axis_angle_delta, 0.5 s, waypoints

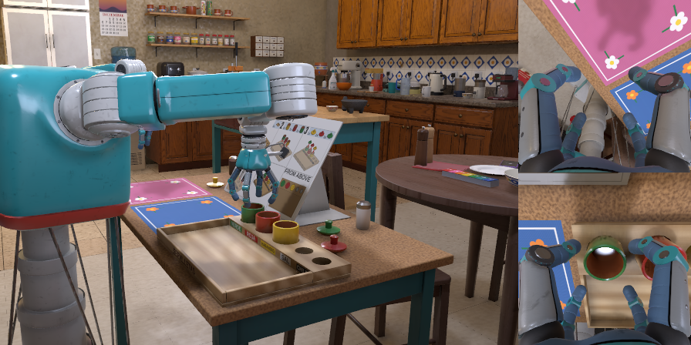R 434 -210 865, 1 1 -100, -84 -53 -2, 75, tips 0 -44 123, 44 0 123, 0 45 123, -44 0 123. L 347 251 952, -1 1 -100, 100 0 -1, 75, tips 0 44 123, 44 0 123, 0 -44 123, -44 0 123. Base. Camera -313 -1093 1183, 64 74 -21, 76 -65 1

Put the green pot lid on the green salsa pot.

right position: 2.6 -2.8 8.7; rotation: -0.99 -0.12 0.09 0.7; gripper: 7.6; thumb: 0.0 0.0 0.0; index: 0.0 0.0 0.0; middle: 0.0 0.0 0.0; ring: 0.0 0.0 0.0
left position: 0.0 0.0 0.0; rotation: -0.31 0.33 -0.89 0.1; gripper: 7.6; index: 0.0 0.0 0.0; middle: 0.0 0.0 0.0; ring: 0.0 0.0 0.0
base: 0.0 0.0 -0.1
